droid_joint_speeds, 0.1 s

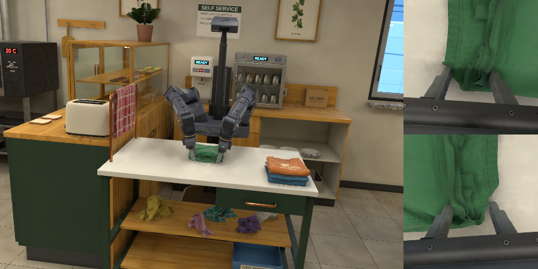R joints 6 78 36 43 -43 78 -69, 631 -78 801, -14 21 -97, 99 4 -14, 57. L joints -6 74 3 44 -10 70 -75, 632 62 799, -13 -21 -97, -99 -4 14, 59. Torso joints 492. Base. Camera 2509 166 1452, -96 -11 -27, -13 99 6

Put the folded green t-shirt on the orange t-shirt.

[-0.02, -0.01, -0.05, -0.01, 0.05, 0.00, -0.02, 0.48, 0.00, 0.00, 0.00, -0.01, 0.00, 0.01, 0.00, 0.46, -0.002, 0.000, 0.000, 0.00]
